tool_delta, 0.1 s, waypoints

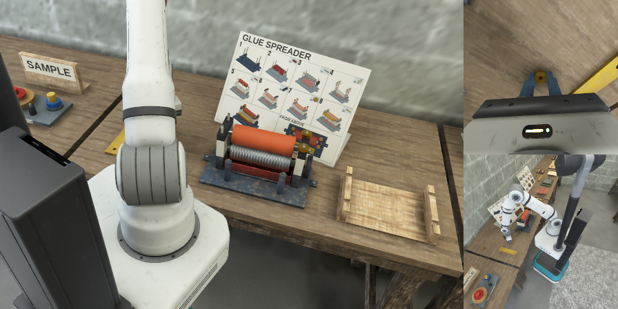R -172 776 939, -1 100 0, -91 -1 -42, 25. Base. Camera 794, 4 67 74, 100 -6 0

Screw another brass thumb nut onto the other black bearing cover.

R500500493501500500491 B500500500
